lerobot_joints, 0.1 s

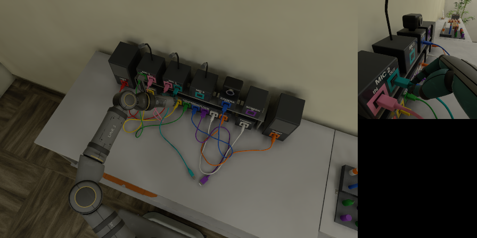R joints 107 -72 93 74 26 58 119, 611 152 144, 70 -1 -71, -1 -100 0, 0, tips 12 35 104, 15 47 106, 6 38 53. Torso joints 494. Base. Camera 163 -66 1000, 39 17 -91, 37 -93 -1
{"j1.pos": 106.9, "j2.pos": -71.6, "j3.pos": 93.2, "j4.pos": 73.6, "j5.pos": 26.0, "j6.pos": 57.7, "j7.pos": 119.0, "grip.pos": 0, "thumb_x.pos": 12.5, "thumb_y.pos": 34.6, "thumb_z.pos": 104.4, "index_x.pos": 15.1, "index_y.pos": 46.9, "index_z.pos": 105.6, "middle_x.pos": 5.6, "middle_y.pos": 37.9, "middle_z.pos": 53.0, "t1.pos": 493.6, "forward.pos": 0.0, "left.pos": 0.0, "turn_left.pos": 0.0}

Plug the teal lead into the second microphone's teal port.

{"j1.pos": 109.9, "j2.pos": -72.4, "j3.pos": 94.1, "j4.pos": 69.9, "j5.pos": 26.4, "j6.pos": 57.8, "j7.pos": 119.3, "grip.pos": 1, "thumb_x.pos": 14.4, "thumb_y.pos": 47.9, "thumb_z.pos": 99.4, "index_x.pos": 16.4, "index_y.pos": 32.6, "index_z.pos": 99.7, "middle_x.pos": 5.6, "middle_y.pos": 38.0, "middle_z.pos": 52.9, "t1.pos": 493.7, "forward.pos": 0.0, "left.pos": 0.0, "turn_left.pos": 0.0}
